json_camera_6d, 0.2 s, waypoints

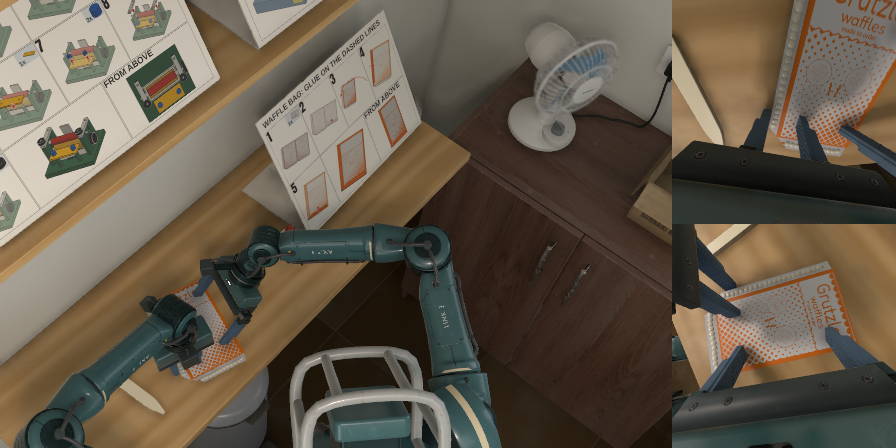R -244 180 1697, -54 67 52, -50 -75 44, 109. L -288 266 1641, -5 52 85, 85 -42 31, 36. Base. Camera 1551, 7 -54 -84
{"right": {"position": [-0.244, 0.180, 1.697], "rotation": [-0.678, 0.019, -0.735, -0.499, -0.746, 0.441], "gripper": 0.109}, "left": {"position": [-0.288, 0.266, 1.641], "rotation": [-0.521, -0.741, 0.423, 0.852, -0.421, 0.312], "gripper": 0.036}, "base": [0.000, 0.000, 0.000]}

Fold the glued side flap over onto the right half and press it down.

{"right": {"position": [-0.246, 0.186, 1.707], "rotation": [-0.690, 0.018, -0.724, -0.491, -0.746, 0.450], "gripper": 0.110}, "left": {"position": [-0.285, 0.265, 1.643], "rotation": [-0.526, -0.737, 0.425, 0.850, -0.430, 0.305], "gripper": 0.036}, "base": [0.000, 0.000, 0.000]}
